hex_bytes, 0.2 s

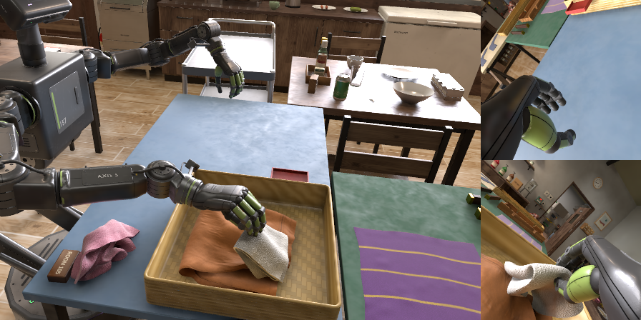R 54 550 626, 61 75 -25, 75 -65 -14, 6, tips 12 41 122, 22 60 125, 4 63 125, -12 58 122, -28 59 109. L -27 518 1321, -1 100 1, -77 -1 64, 41, tips 15 -19 124, 21 -75 125, 4 -75 125, -12 -76 122, -28 -77 109. Base. Camera 667, 3 52 85, 100 -5 0

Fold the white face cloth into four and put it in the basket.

8027C17FD8147FE7F8FFF800800800800800800800800800800800800800800800800800800800800800916800800800800800800800800800800800800800800800800800800
